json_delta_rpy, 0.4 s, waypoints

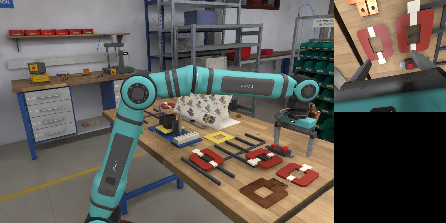R 534 -577 86, 0 1 -100, 25 97 1, 110. Base. Camera -354 -732 495, 72 62 -31, 64 -77 -3

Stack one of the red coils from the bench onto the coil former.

{"arm": {"position": {"x": -2.7, "y": -46.5, "z": -30.8}, "rotation": {"roll": -0.4, "pitch": 0.2, "yaw": 0.1}}, "base": {"forward": 0.0, "left": -0.2, "turn_left": 0.0}}
